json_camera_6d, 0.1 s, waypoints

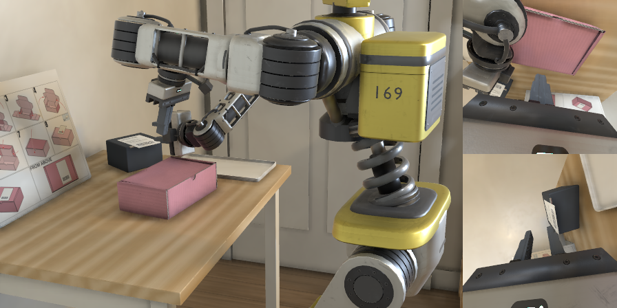R -196 -61 1570, -68 -7 73, 9 98 17, 30. L -164 -59 1388, -22 89 41, -49 26 -83, 0. Base. Camera 510, -3 -96 -29
{"right": {"position": [-0.196, -0.061, 1.570], "rotation": [0.730, -0.186, 0.657, 0.092, 0.980, 0.175], "gripper": 0.030}, "left": {"position": [-0.164, -0.059, 1.388], "rotation": [0.846, 0.378, -0.376, -0.487, 0.262, -0.833], "gripper": 0.000}, "base": [0.000, 0.000, 0.000]}

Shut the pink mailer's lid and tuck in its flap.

{"right": {"position": [-0.194, -0.072, 1.576], "rotation": [0.616, -0.213, 0.759, 0.081, 0.975, 0.208], "gripper": 0.030}, "left": {"position": [-0.176, -0.070, 1.397], "rotation": [0.868, 0.279, -0.412, -0.481, 0.258, -0.838], "gripper": 0.000}, "base": [0.000, 0.000, 0.000]}
